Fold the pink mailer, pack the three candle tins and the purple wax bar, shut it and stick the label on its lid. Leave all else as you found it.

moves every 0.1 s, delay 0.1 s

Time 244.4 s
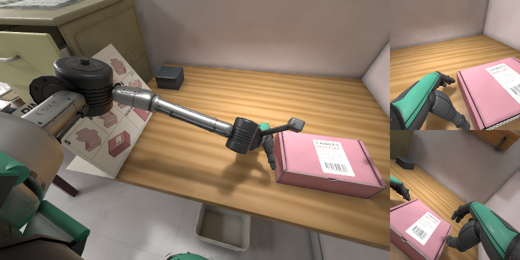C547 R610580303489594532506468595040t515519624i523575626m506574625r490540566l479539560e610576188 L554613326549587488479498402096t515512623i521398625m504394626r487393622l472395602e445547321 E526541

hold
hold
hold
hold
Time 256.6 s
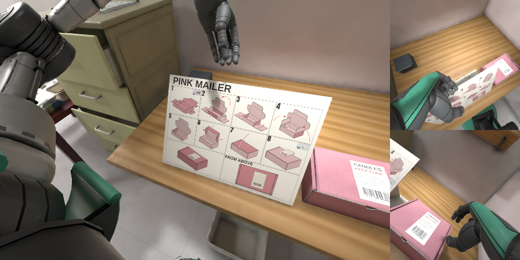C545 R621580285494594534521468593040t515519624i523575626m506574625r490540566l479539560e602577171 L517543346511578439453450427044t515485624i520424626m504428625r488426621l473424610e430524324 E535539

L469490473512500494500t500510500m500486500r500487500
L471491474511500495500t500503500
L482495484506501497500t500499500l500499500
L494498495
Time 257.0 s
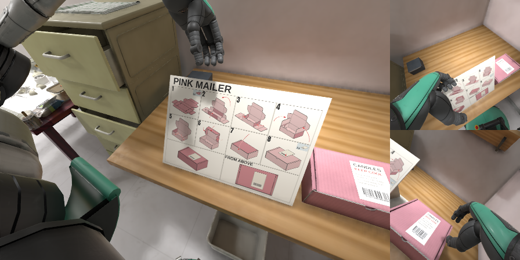C545 R621581285494594534521468593040t515519624i523575626m506574625r490540566l479539560e602577171 L505539336518586452450466420071t515497624i521411625m504411625r487411622l473409609e412526316 E535539

hold
hold
hold
hold
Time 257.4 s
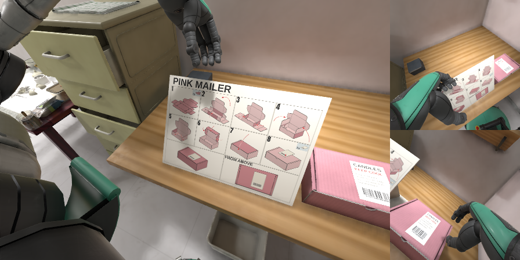C545 R621581285494594534521468593040t515519624i523575626m506574625r490540566l479539560e602577171 L505539336517586452450466421070t515496624i521411625m504411625r487410622l473410609e410527314 E535539

L499499499
L499499500
hold
L500499500
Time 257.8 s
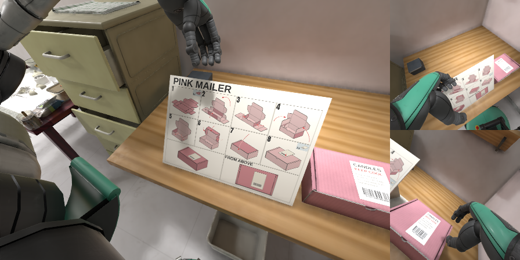C545 R621581285494594534521468593040t515519624i523575626m506574625r490540566l479539560e602577171 L504539336517586452449466421070t515496624i521411625m504411625r487410622l473410609e410527315 E535539

hold
hold
hold
hold
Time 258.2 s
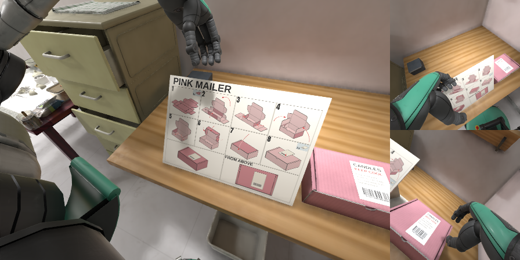C545 R621581285494594534521468593040t515519624i523575626m506574625r490540566l479539560e602577171 L504539336517586452449466421070t515496624i521411625m504411625r487410622l473410609e410527315 E535539

hold
hold
hold
hold
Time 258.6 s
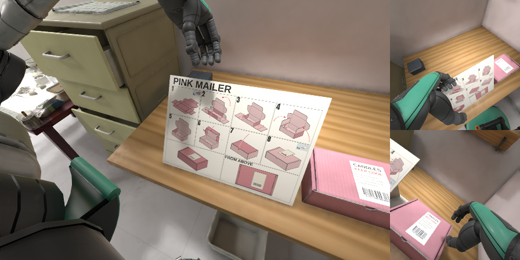C545 R621581285494594534521468593040t515519624i523575626m506574625r490540566l479539560e602577171 L504539336517586452449466421070t515496624i521411625m504411625r487410622l473410609e410527315 E535539

done
